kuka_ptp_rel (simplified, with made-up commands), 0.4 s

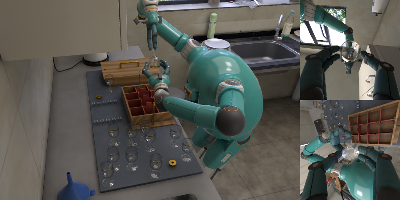R joints 139 64 -52 101 -49 90 1, 360 -23 339, 4 52 -86, -7 -85 -52, 38, tips 0 -28 145, 12 27 146, -12 27 147. L joints 124 90 -99 133 55 42 -46, 364 26 272, -8 -96 25, 100 -8 0, 50, tips 0 34 146, 12 -33 147, -12 -33 147. Torso joints 400. Base. Camera 658 1084 828, -21 -80 -57, -97 24 2

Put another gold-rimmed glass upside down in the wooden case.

R: PTP_REL {A1 0.05, A2 -0.05, A3 -0.02, A4 -0.01, A5 -0.01, A6 -0.01, A7 0.04}
R: GRIP(23.3)
L: PTP_REL {A1 -0.03, A2 1.25, A3 -0.35, A4 -0.21, A5 -1.58, A6 0.96, A7 1.58}
L: GRIP(57.5)
L: SET_thumb({thumb_x 0.0, thumb_y 2.6, thumb_z 0.0})
L: SET_index({index_x 0.0, index_y -3.1, index_z 0.0})
L: SET_middle({middle_x 0.0, middle_y -3.5, middle_z 0.0})
